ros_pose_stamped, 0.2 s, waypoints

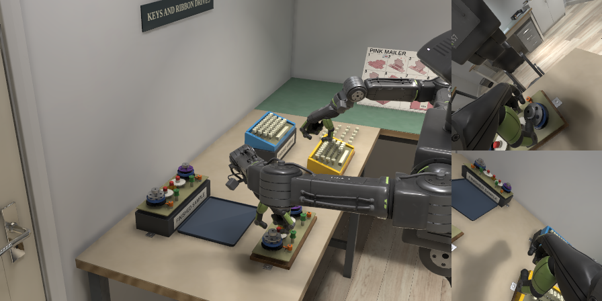R 435 -399 1000, 1 -1 -100, 100 1 1, 18, tips 17 24 107, 17 71 108, 6 44 74, -10 40 66, -22 39 59. L 435 30 894, 0 -1 -100, 100 -9 0, 23, tips 16 -20 106, 16 -73 108, 6 -43 74, -10 -40 66, -21 -39 59. Base. Camera 66 1184 1687, 37 -83 -41, -91 -41 0
right_pose: {position: {x: 0.4345, y: -0.3988, z: 1.0002}, orientation: {x: 0.704, y: 0.710, z: 0.000, w: 0.005}}
right_gripper: {position: 0.0181}
right_thumb: {thumb_x: 0.0166, thumb_y: 0.0240, thumb_z: 0.1066}
right_index: {index_x: 0.0168, index_y: 0.0706, index_z: 0.1076}
right_middle: {middle_x: 0.0061, middle_y: 0.0436, middle_z: 0.0740}
right_ring: {ring_x: -0.0096, ring_y: 0.0402, ring_z: 0.0657}
right_little: {little_x: -0.0217, little_y: 0.0394, little_z: 0.0594}
left_pose: {position: {x: 0.4347, y: 0.0295, z: 0.8944}, orientation: {x: 0.738, y: 0.674, z: -0.002, w: 0.004}}
left_gripper: {position: 0.0232}
left_thumb: {thumb_x: 0.0163, thumb_y: -0.0201, thumb_z: 0.1062}
left_index: {index_x: 0.0164, index_y: -0.0734, index_z: 0.1076}
left_middle: {middle_x: 0.0063, middle_y: -0.0431, middle_z: 0.0738}
left_ring: {ring_x: -0.0097, ring_y: -0.0404, ring_z: 0.0657}
left_little: {little_x: -0.0214, little_y: -0.0394, little_z: 0.0592}
base: {forward: 0.0000, left: 0.0000, turn_left: 0.000}

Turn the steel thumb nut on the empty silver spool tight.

right_pose: {position: {x: 0.4343, y: -0.3989, z: 1.0002}, orientation: {x: 0.704, y: 0.710, z: 0.000, w: 0.005}}
right_gripper: {position: 0.0186}
right_thumb: {thumb_x: 0.0160, thumb_y: 0.0236, thumb_z: 0.1066}
right_index: {index_x: 0.0167, index_y: 0.0711, index_z: 0.1074}
right_middle: {middle_x: 0.0061, middle_y: 0.0439, middle_z: 0.0740}
right_ring: {ring_x: -0.0096, ring_y: 0.0402, ring_z: 0.0652}
right_little: {little_x: -0.0214, little_y: 0.0393, little_z: 0.0589}
left_pose: {position: {x: 0.4355, y: 0.0300, z: 0.8945}, orientation: {x: 0.557, y: 0.831, z: -0.005, w: 0.005}}
left_gripper: {position: 0.0235}
left_thumb: {thumb_x: 0.0162, thumb_y: -0.0200, thumb_z: 0.1062}
left_index: {index_x: 0.0163, index_y: -0.0733, index_z: 0.1076}
left_middle: {middle_x: 0.0063, middle_y: -0.0433, middle_z: 0.0735}
left_ring: {ring_x: -0.0097, ring_y: -0.0405, ring_z: 0.0658}
left_little: {little_x: -0.0212, little_y: -0.0394, little_z: 0.0593}
